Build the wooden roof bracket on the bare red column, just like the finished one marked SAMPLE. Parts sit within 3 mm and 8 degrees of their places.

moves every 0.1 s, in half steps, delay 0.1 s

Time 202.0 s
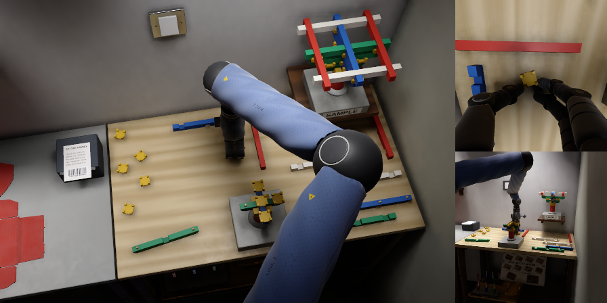C562 R496827425500600495513495401020t500476677i515522679m485514678e545692343

Rm500495500
Rm500495500
Rt500503499i500497499m500499499
Rt500506498i500495498m500498498
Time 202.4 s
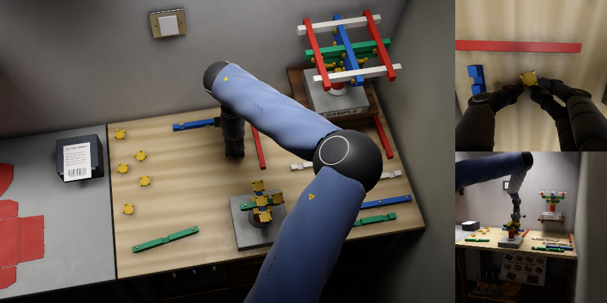C562 R496827425500600495513495401017t500476677i515522679m485509678e545692343

hold
Ri500494498
hold
hold
R499480498
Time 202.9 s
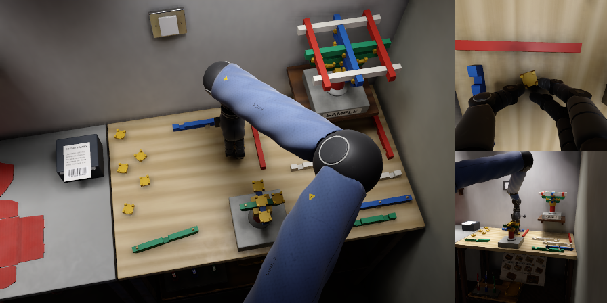C562 R496827425500600495513495401015t500478676i515522678m485508676e545692343

R498460494
R497446478500504500500
R498442456500508500500
R498436439500508500500
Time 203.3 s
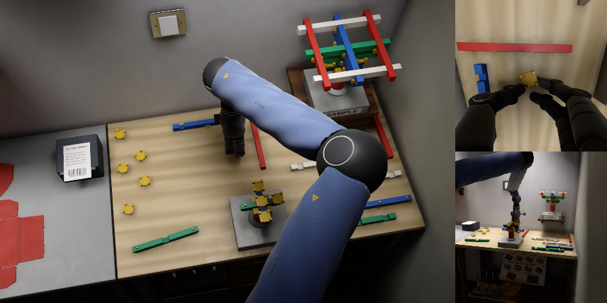C562 R496820423500600495512495401015t500478676i515522678m485508676e547688340

R497436430497508499500e533460459
R497436426497510499500e533456455
R495440422497510499500
R495442420498508501500
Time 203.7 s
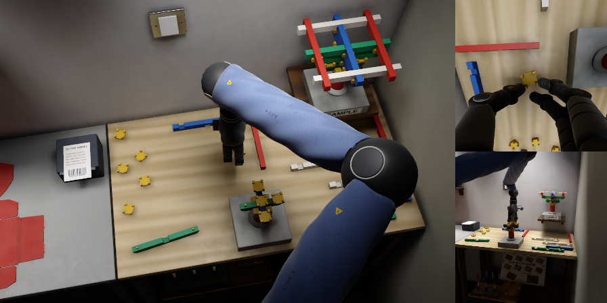C562 R495807409500600496505496400015t500478676i515522678m485508676e555678330

R494446418498508501500
R496448417497510499500
R495448415497510499500e533474452
R498452416497508499500e534474449
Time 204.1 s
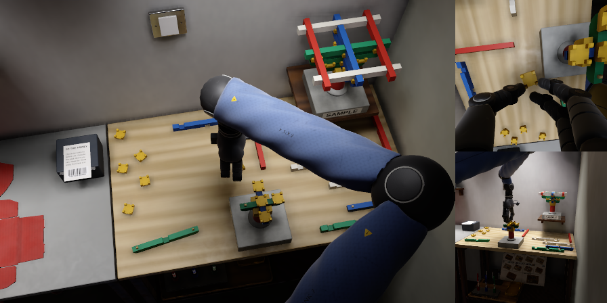C562 R495795391500600496498496400015t500478676i515522678m485508676e564672319

R501458413497508499500e536478445
R505468420497510499500e537488450
R511480429496510501500e535496455
R513492446496508501500
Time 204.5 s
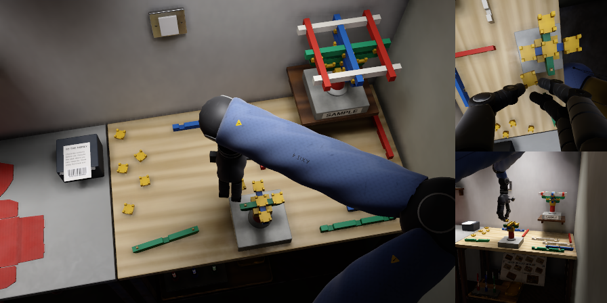C562 R496787374500600496491496400015t500478676i515522678m485508676e572666307

R513502461497508499500
R509504477498510501500
R504502488498508501500
R501500494
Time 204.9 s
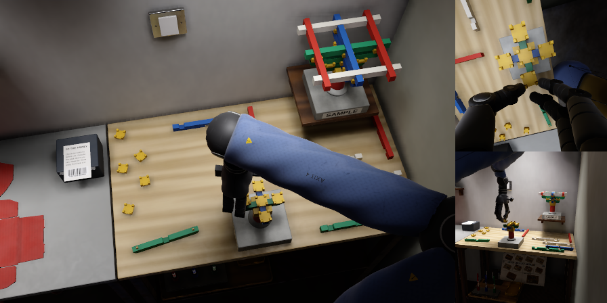C562 R498786365500600495486495401015t500478676i515522678m485508676e577667301

R498498497499502498500
hold
hold
R499498498
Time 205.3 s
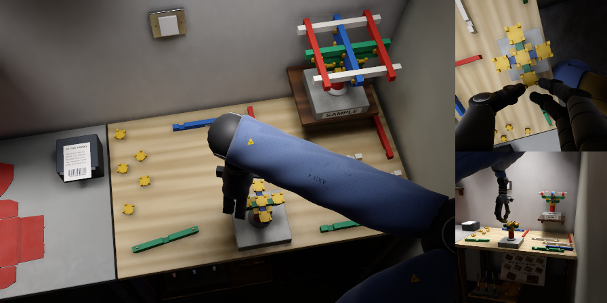C562 R499787364499600494483494402015t500478676i515522678m485508676e577667300

hold
hold
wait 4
R497500499
R497504499501504497500
